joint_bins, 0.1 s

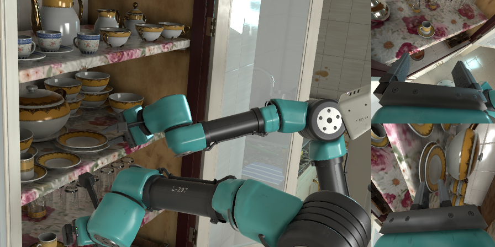R joints -37 18 99 -76 34 162, 646 -1 1371, 87 15 -47, 47 8 88, 22. L joints -6 -7 112 24 32 126, 494 274 1258, 67 -50 -54, -59 -80 1, 94. Camera -115 1073 1815, 43 -85 -29, -88 -47 7

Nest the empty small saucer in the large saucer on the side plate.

120 131 123 140 137 121 64 128 128 128 128 128 128 255
